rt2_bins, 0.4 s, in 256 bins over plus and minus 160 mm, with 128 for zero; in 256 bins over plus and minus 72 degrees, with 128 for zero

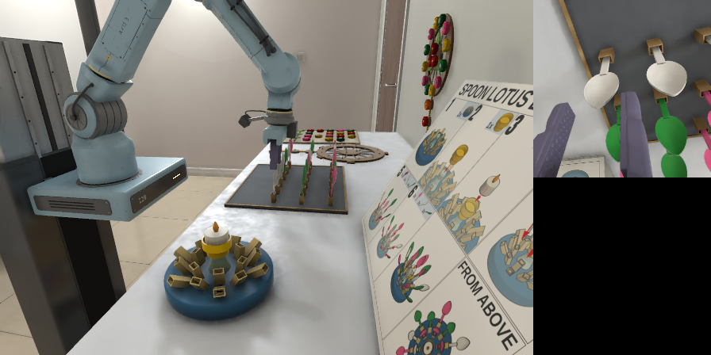R 531 19 114, -8 0 -100, 0 100 0, 40. Camera 663 -674 315, -21 92 -33, 98 21 -4

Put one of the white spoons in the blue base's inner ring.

0 126 127 93 128 128 128 146
